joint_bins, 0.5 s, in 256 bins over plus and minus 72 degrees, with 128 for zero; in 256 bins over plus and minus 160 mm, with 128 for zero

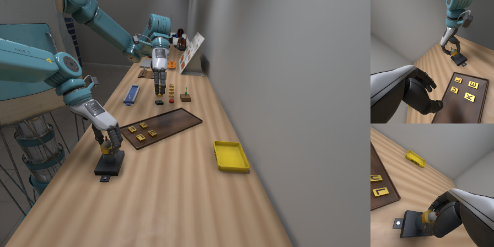R joints 89 11 -115 108 39 -79 114, 426 -5 75, 0 0 -100, 100 -3 0, 31, tips 16 25 124, 21 71 125, 4 71 125. L joints 26 45 -12 119 66 -85 -13, 429 243 170, 0 0 -100, -66 76 0, 33, tips 15 -22 125, 21 -70 125, 4 -71 125. Torso joints 386. Base. Camera 776 -279 423, -33 78 -53, 89 45 9

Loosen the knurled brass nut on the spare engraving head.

151 138 100 122 134 222 47 39 128 132 126 128 125 127 128 125 127 128 128 128 128 128 128 128 88 128 128 128 128 128 128 128 128 128 128 128 128 128
